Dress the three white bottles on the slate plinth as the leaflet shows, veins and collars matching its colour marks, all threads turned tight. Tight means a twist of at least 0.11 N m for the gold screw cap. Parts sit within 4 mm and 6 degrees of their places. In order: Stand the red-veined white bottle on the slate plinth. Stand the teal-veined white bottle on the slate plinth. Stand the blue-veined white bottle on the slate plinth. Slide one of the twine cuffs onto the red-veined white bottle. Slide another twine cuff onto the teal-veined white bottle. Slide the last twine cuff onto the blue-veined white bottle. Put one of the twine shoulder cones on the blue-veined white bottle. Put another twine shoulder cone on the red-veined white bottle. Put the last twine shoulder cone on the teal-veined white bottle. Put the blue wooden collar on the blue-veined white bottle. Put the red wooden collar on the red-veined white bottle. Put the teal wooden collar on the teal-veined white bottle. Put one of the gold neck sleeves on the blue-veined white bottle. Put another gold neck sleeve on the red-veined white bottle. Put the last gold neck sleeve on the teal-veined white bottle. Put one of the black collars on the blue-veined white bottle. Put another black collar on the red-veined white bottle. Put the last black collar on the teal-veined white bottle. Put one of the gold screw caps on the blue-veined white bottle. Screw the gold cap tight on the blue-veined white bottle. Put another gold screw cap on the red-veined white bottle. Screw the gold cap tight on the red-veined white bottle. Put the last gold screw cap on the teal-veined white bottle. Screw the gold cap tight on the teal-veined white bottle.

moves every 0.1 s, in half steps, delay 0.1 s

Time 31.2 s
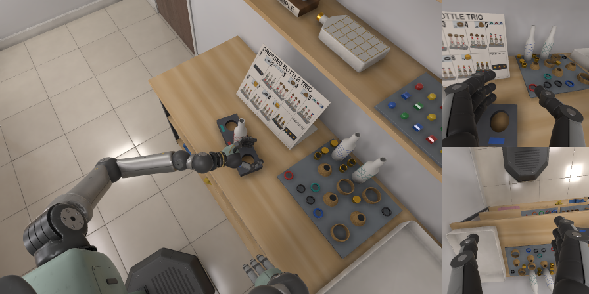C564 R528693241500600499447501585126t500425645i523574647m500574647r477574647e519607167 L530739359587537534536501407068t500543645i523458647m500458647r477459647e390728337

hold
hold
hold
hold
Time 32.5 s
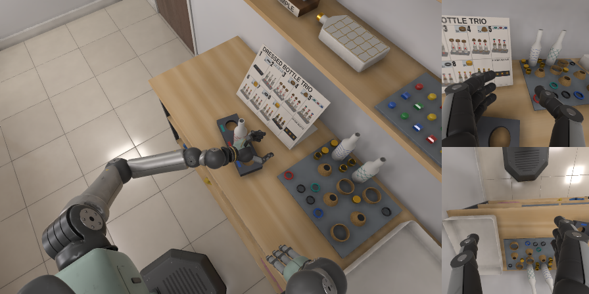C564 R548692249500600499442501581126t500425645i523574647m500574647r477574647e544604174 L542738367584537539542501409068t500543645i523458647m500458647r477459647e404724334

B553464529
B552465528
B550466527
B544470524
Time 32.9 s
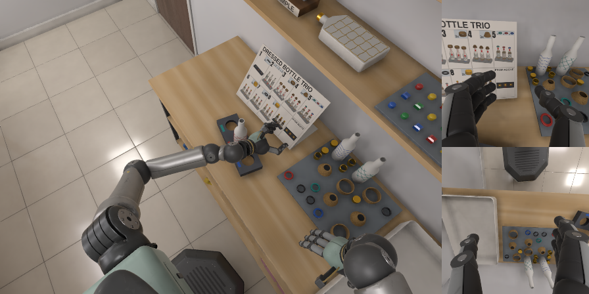C564 R572692260500600499435501576126t500425645i523574647m500574647r477574647e575604185 L556738377580537547550501413068t500543645i523458647m500458647r477459647e421724332

B540473522
B532478517
B523484512
B512492507
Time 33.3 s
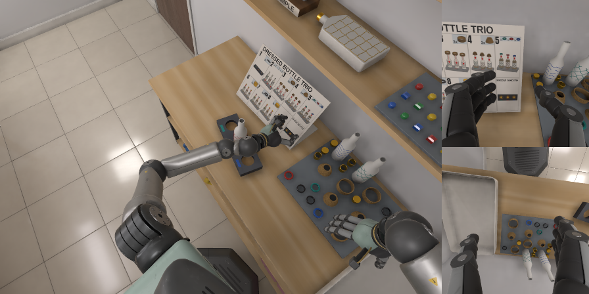C564 R590692270500600499430501571126t500425645i523574647m500574647r477574647e598604195 L567738385577537552556501417068t500543645i523458647m500458647r477459647e434724332

hold
L490494498
hold
hold
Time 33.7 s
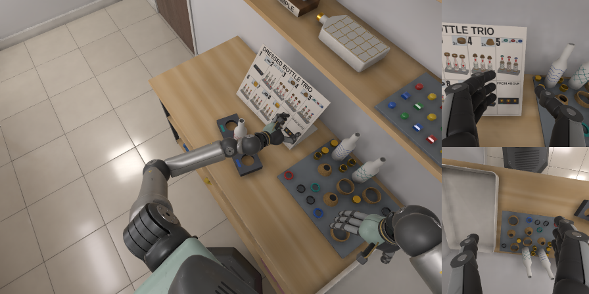C564 R593691272500600499429501570126t500425645i523574647m500574647r477574647e602604197 L568738387577537553557501418068t500543645i523458647m500458647r477459647e436724332

hold
hold
hold
hold
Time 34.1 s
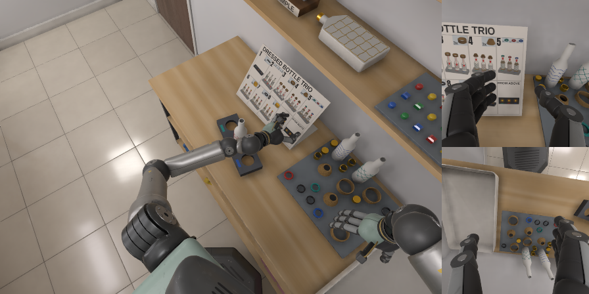C564 R593692272500600499429501571126t500425645i523574647m500574647r477574647e601604198 L568738387576537553557501418068t500543645i523458647m500458647r477459647e437724332

hold
hold
L519502483500504500500t500503500i500497500m500497500r500497500
L540508461500508500500t500504500i500496500m500496500r500495500
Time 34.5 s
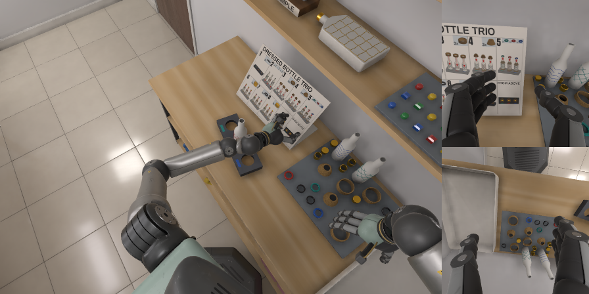C564 R593691272500600499429501570126t500425645i523574647m500574647r477574647e601604198 L568738387576537553557501418068t500543645i523458647m500458647r477459647e437724332

L560512438501510499500t500504500r500496500
L572512425500510497500e555524483
L579516411500510497500e562526479
L576518414501508499500e564526475
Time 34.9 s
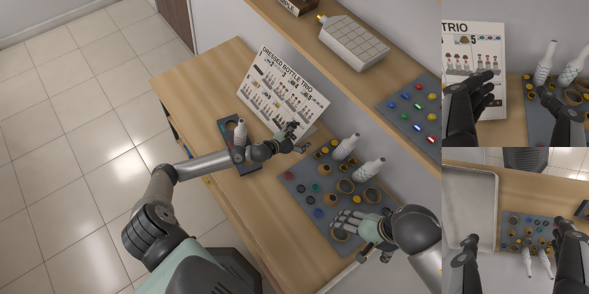C564 R593691272500600499429501570126t500425645i523574647m500574647r477574647e601604198 L580741375580536547551500414074t500547645i523455647m500455647r477455647e446729330

L577518412501508499500e568526471
L577518412500506500500e571522469
L579520414500506500500e574518469
L580520418500506497500e576512467
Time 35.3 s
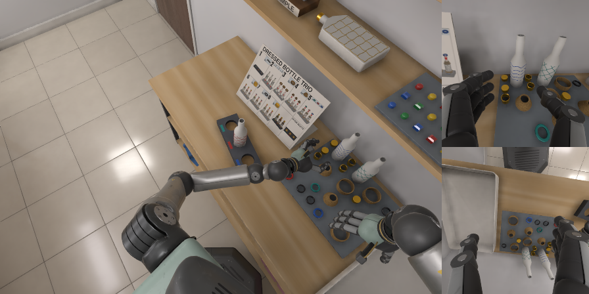C564 R593692272500600499429501570126t500425645i523574647m500574647r477574647e601604198 L598745356583536543546500411075t500547645i523454647m500454647r477455647e460734324

L585524424500508497500e580506466
L587524433500508500500e584500465
L585526454500508500500e582492469
L576524477499506499500e574484477
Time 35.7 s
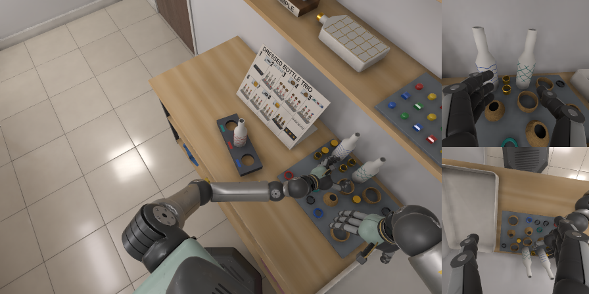C564 R593691272500600499429501570126t500425645i523574647m500574647r477574647e601604198 L617751340585535538541500409075t500547645i523454647m500454647r477455647e477736316

L558518496499504499500
L536510508
L515504508
hold
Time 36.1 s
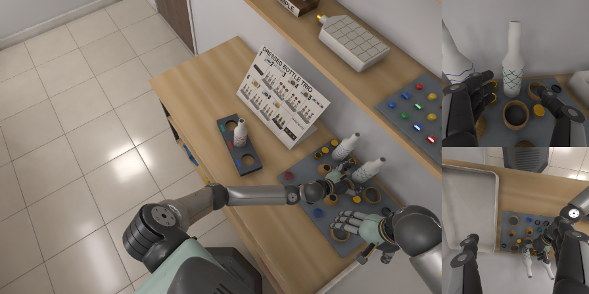C564 R593692272500600499429501570126t500425645i523574647m500574647r477574647e602604198 L631755338587534536538500408075t500547645i523454647m500454647r477454647e490733313

L496498501
hold
hold
hold
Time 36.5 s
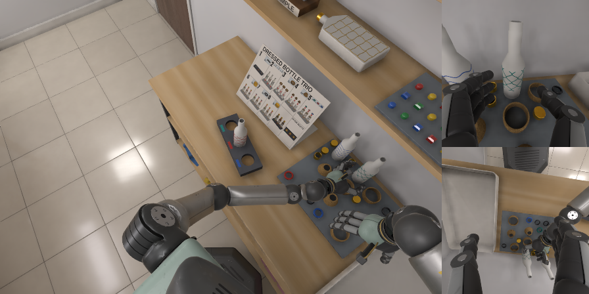C564 R593691272500600499429501570126t500425645i523574647m500574647r477574647e602604198 L631755339587534536538500408075t500547645i523454647m500454647r477454647e491733312

L496500501
hold
L496498501
hold
hold
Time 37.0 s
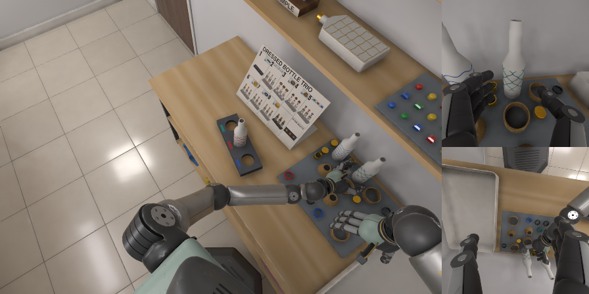C564 R593692272500600499429501570126t500425645i523574647m500574647r477574647e602604198 L631756339587534536538500408075t500547645i523454647m500454647r477454647e491733313

hold
L516506512
L534514523
L545516524
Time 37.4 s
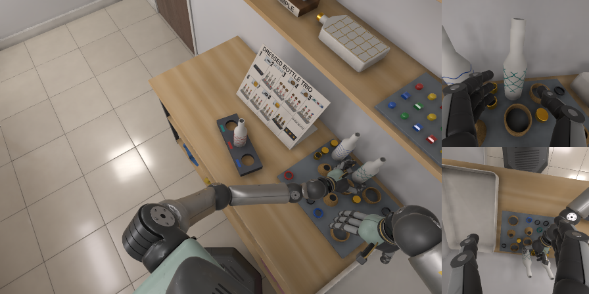C564 R593691272500600499429501570126t500425645i523574647m500574647r477574647e602604198 L634757341587534536538500408075t500547645i523454647m500454647r477454647e492732312

L548516521
L547512517
L540510515t500498500i500502500m500502500r500502500
L529508512t500495500i500505500m500505500r500505500
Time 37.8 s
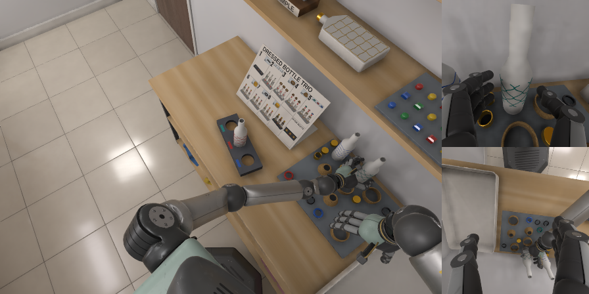C564 R593692272500600499429501570126t500425645i523574647m500574647r477574647e602604198 L645761346587534536538500408075t500547645i523454647m500454647r477455647e505725309

L518504508t500491500i500509500m500509500r500509500
L505500503t500489500i500511500m500511500r500511500
L499498501t500488500i500512500m500512500r500512500
Lt500497500i500502500m500502500r500502500
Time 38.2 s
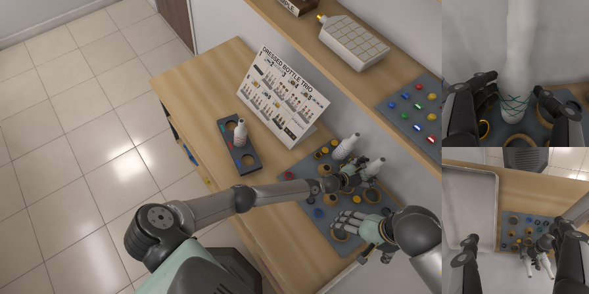C564 R593692272500600499429501570126t500425645i523574647m500574647r477574647e602604198 L649762347587534536538500408058t500539645i523463647m500463647r477463647e512720307

L496498498500502500500t500491498i500504499m500504499r500504499
Lt500482495i500507498m500508498r500508498
Lt500477494i500512498m500512498r500512498
Lm500512498
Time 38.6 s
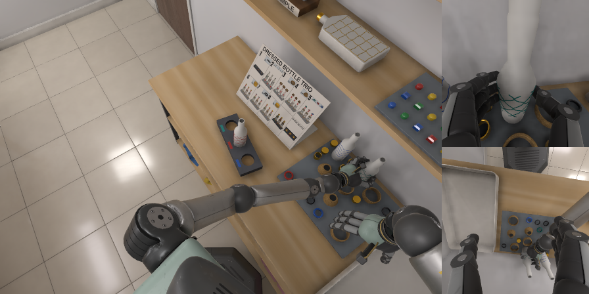C564 R593692272500600499429501570126t500425645i523574647m500574647r477574647e601604198 L648762347587534535537500407052t500535644i523466646m500465646r477466646e512720307

Lt500476494i500514498m500515498r500514498
L494496500
hold
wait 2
L496468498e495496515
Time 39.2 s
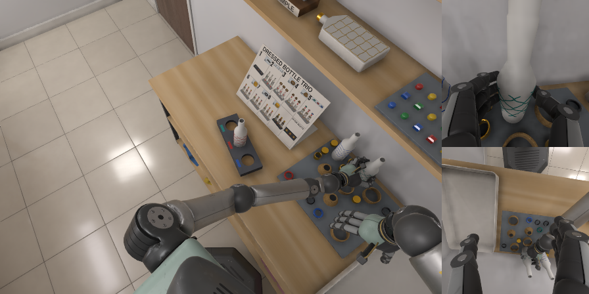C564 R593692272500600499429501570126t500425645i523574647m500574647r477574647e602604198 L648762347587534535537500407051t500535644i523467646m500466647r477466647e512720307

L494438500e486498526
L490406504e480498531
L478392509e474500537
L459388520e461502543
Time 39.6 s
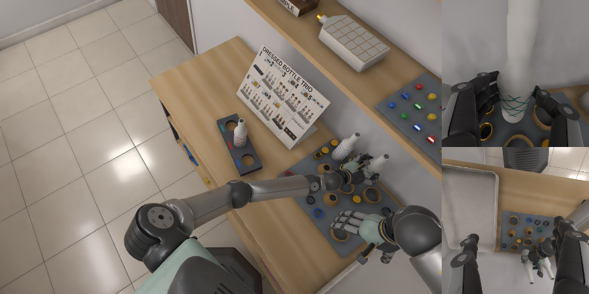C564 R593692272500600499429501570126t500425645i523574647m500574647r477574647e602604198 L648751347587535535538500407051t500535644i523467646m500466647r477467647e508721312

L439396531e451506547
L423402540501500499500e441508548
L414412542e439506543
L405418547e438506539
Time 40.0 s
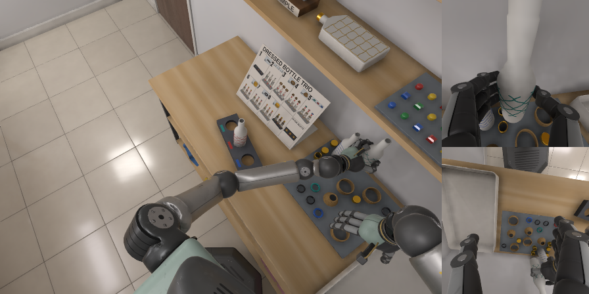C564 R593692272500600499429501570126t500425645i523574647m500574647r477574647e601604197 L636729353587534535538500407051t500535644i523467646m500466647r477467647e497723322

L405428547e440504532
L402434550e442502531
L398438551e442498528
L395446551500500500500e443496527
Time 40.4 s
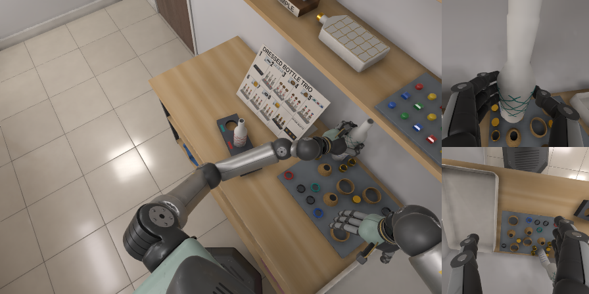C564 R593691272500600499429501570126t500425645i523574647m500574647r477574647e602604198 L615713363587534535538500407051t500535644i523467646m500466647r477467647e482724330

L392450553e442492528
L394458552e442488528
L392460553e437482529
L389464553e433480527
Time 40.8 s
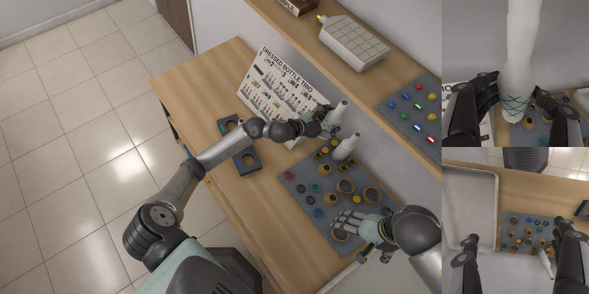C564 R593692272500600499429501570126t500425645i523574647m500574647r477574647e602604198 L593702374587534536538500407051t500535644i523467646m500466647r477467647e468723335

L389470553499500501500e428478524
L386476556e421478520
L387484553e419480511
L385490554e415482504
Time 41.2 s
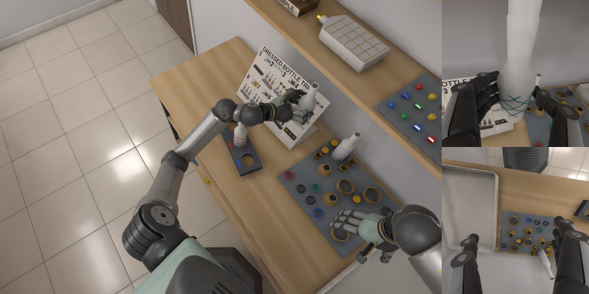C564 R593691272500600499429501570126t500425645i523574647m500574647r477574647e602604198 L569696386587534536538500407051t500535644i523467646m500466647r477467647e452719340

L385498554
L387508553
L387518553
L389530550
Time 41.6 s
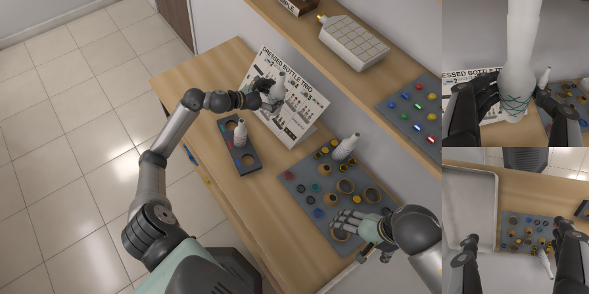C564 R593691272500600499429501570126t500425645i523574647m500574647r477574647e602604198 L544696398587534535537500407051t500535644i523467646m500466647r477467647e433716339

L394544546
L406560541
L416574538
L430588530
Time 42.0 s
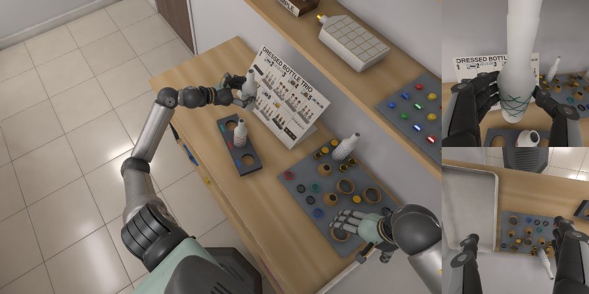C564 R593691272500600499429501570126t500425645i523574647m500574647r477574647e602604198 L521706409587534535537500407051t500535644i523467646m500466647r477467647e419717331

L442602522
L458610513
L474614507
L489606499
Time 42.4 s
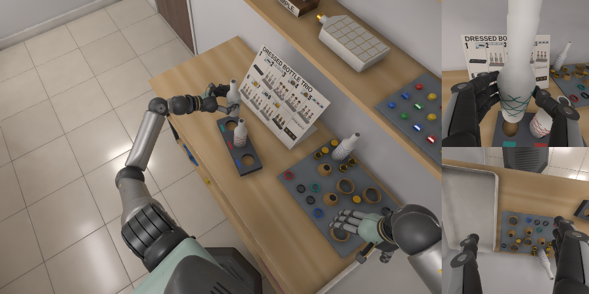C564 R593691272500600499429501570126t500425645i523574647m500574647r477574647e602604198 L507728414587534535537501407051t500535644i523467646m500466647r477467647e415722323

L497596494
L503568495
L502546496
L500520497
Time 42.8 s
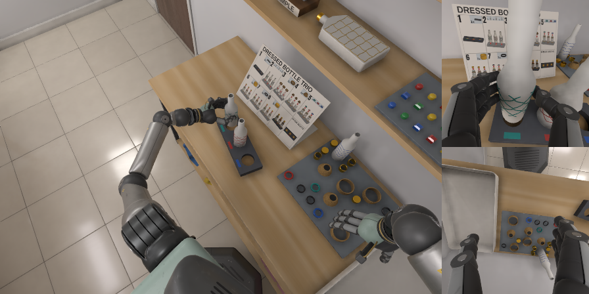C564 R593691272500600499429501570126t500425645i523574647m500574647r477574647e602604198 L506750415587534535537501407051t500535644i523467646m500466647r477467647e417727319

hold
hold
L500494497499500499500
hold
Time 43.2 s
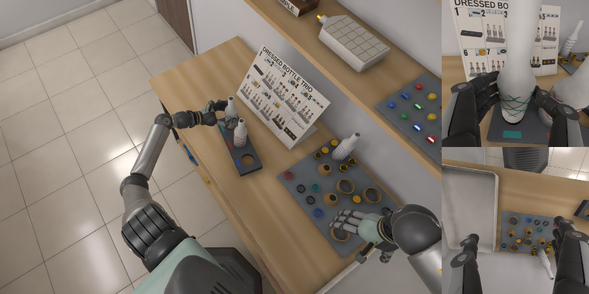C564 R593691272500600499429501570126t500425645i523574647m500574647r477574647e602604198 L506753415587534536538501407051t500535644i523467646m500466647r477467647e418727319

L500496497
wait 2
L502496496
L503496495
L503496495
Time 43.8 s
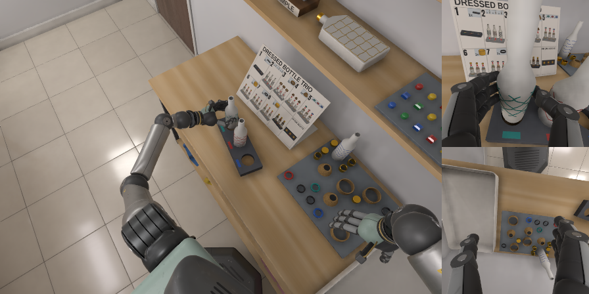C564 R593691272500600499429501570126t500425645i523574647m500574647r477574647e602604198 L506753415587534535538500407051t500535644i523467646m500466647r477467647e418727319

hold
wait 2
L499498499501500501500
L499502499501500504500
L499506499500500506500
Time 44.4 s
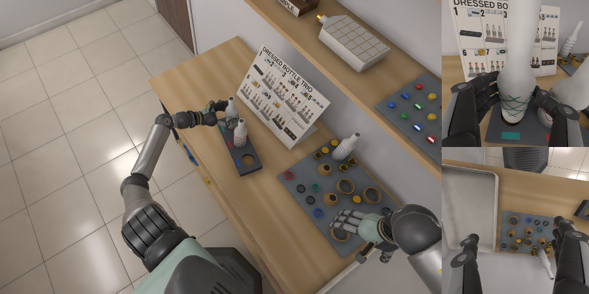C564 R593691272500600499429501570126t500425645i523574647m500574647r477574647e602604198 L507753414587534535538500407051t500535644i523467646m500466647r477467647e418727319

L500506497
L500506497
L500508497
L500508497
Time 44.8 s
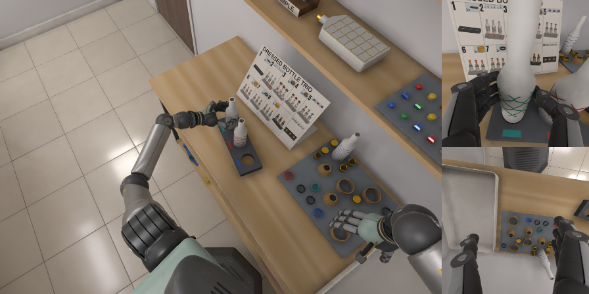C564 R593691272500600499429501570126t500425645i523574647m500574647r477574647e602604198 L507755415586537535538501407051t500535644i523467646m500466647r477467647e418727319

L499508496
L499508496
L500508497
L500508497
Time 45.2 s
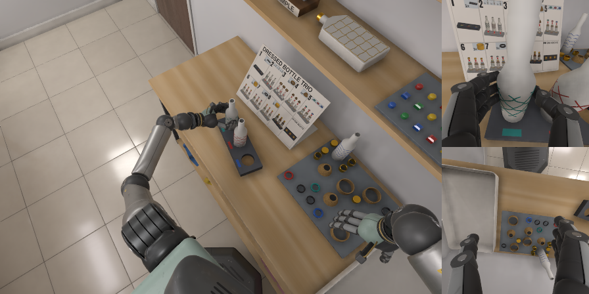C564 R593691272500600499429501570126t500425645i523574647m500574647r477574647e602604198 L506758415586537535538501407051t500535644i523467646m500466647r477467647e418728319

L500508497
L500508497
L500504497
hold
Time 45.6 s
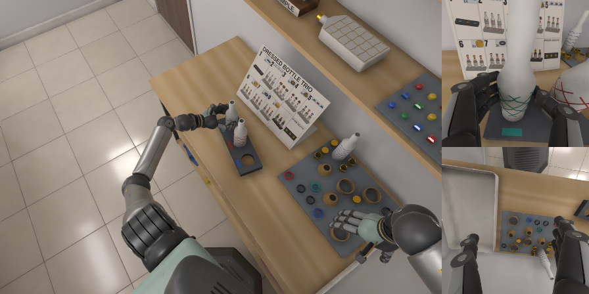C564 R593691272500600499429501570126t500425645i523574647m500574647r477574647e602604198 L507760415586537535538501407051t500535644i523467646m500466647r477467647e419728319

hold
L500502497t500480496i500511498m500512498r500512498
Lt500492499i500505499m500505499r500505499
Lt500501500i500499500m500499500r500499500
hold
Li500499500m500499500r500499500
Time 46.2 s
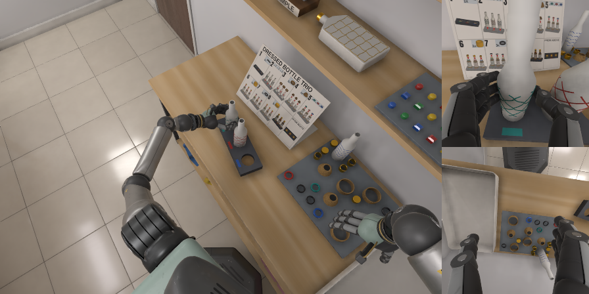C564 R593691272500600499429501570126t500425645i523574647m500574647r477574647e602604198 L506760415586536535538501407054t500537645i523466647m500465647r477466647e419728319

Lt500501500i500499500m500499500r500499500
Lt500502500i500498500m500498500r500498500
Lt500506500i500493500m500494500r500493500
Lt500507500i500493500m500494500
